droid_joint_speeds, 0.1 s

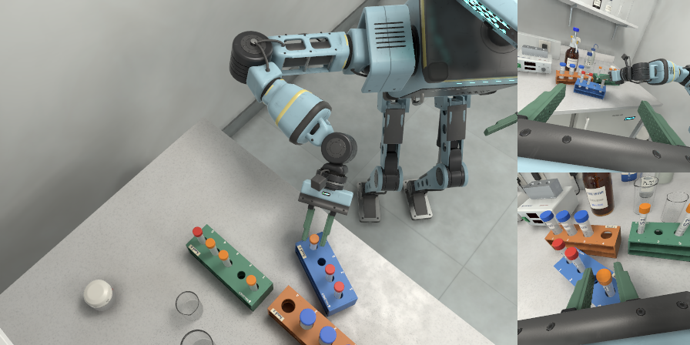R joints 15 102 17 130 -137 65 81, 529 -454 124, 78 -31 -55, -36 -93 0, 31. L joints 83 14 -32 136 -124 67 21, 414 -47 259, 34 -93 -10, -93 -35 6, 110. Torso joints 353. Camera 919 -547 1175, -47 -2 -88, 4 100 -4

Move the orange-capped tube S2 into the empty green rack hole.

[-0.04, 0.01, 0.00, -0.01, -0.03, -0.02, 0.03, 0.72, 0.00, -0.01, 0.00, 0.00, -0.01, 0.00, 0.00, 0.00, 0.000]
